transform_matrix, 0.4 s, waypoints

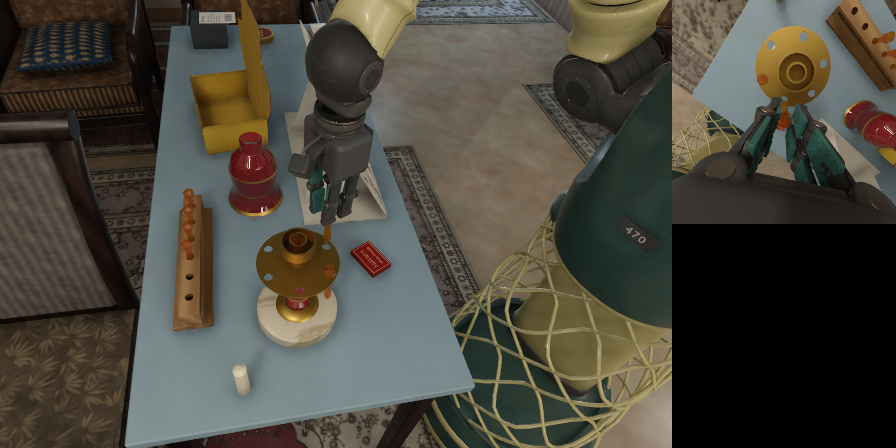R 586 -274 267, 0 0 -100, 6 -100 0, 17. Base. Camera 850 92 747, -39 -52 -76, -84 53 7
matrix: 0.998 0.061 -0.001 0.586 0.061 -0.998 -0.004 -0.274 -0.001 0.004 -1.000 0.267; gripper: 0.017
base: 0.000 0.000 0.000

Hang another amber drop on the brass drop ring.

matrix: 0.998 0.063 -0.001 0.586 0.063 -0.998 -0.003 -0.273 -0.001 0.003 -1.000 0.233; gripper: 0.000
